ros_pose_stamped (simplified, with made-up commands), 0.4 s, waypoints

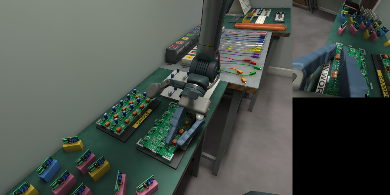R 459 259 38, -8 85 -53, 100 10 1, 15. Base. Camera 285 518 424, 57 -57 -59, -75 -65 -9
pose: {position: {x: 0.4590, y: 0.2591, z: 0.0380}, orientation: {x: -0.586, y: -0.647, z: -0.329, w: 0.358}}
gripper: {position: 0.0145}
base: {forward: 0.0000, left: 0.0000, turn_left: 0.000}

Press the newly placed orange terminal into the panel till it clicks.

pose: {position: {x: 0.4602, y: 0.2593, z: 0.0465}, orientation: {x: -0.586, y: -0.648, z: -0.329, w: 0.358}}
base: {forward: 0.0000, left: 0.0002, turn_left: 0.000}
